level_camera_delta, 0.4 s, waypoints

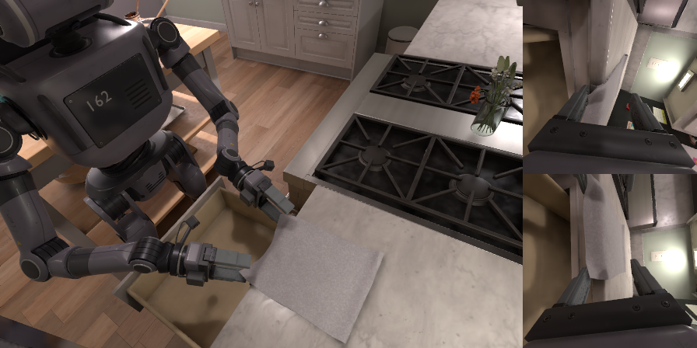R -117 602 264, 96 27 -9, 27 -96 -3, 72. L -20 602 399, 69 26 -68, 20 -96 -17, 72. Camera 1537, -10 74 66, 99 13 0

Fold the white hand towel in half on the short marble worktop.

R496486502500500500458 L497486502500500500460
